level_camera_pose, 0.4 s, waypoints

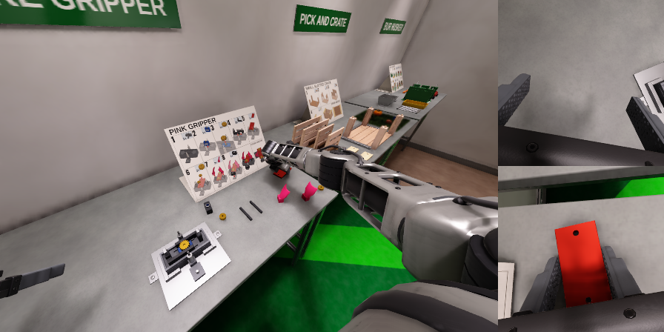R 165 509 629, 39 81 44, 75 0 -66, 47. L -426 349 121, -6 81 58, 100 0 9, 110. Base. Camera 525, 0 61 79, 100 0 0
R541627407539581544575500434047 L394587280494581558600500509110 B500500500

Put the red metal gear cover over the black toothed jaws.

R535618401535581547581500441037
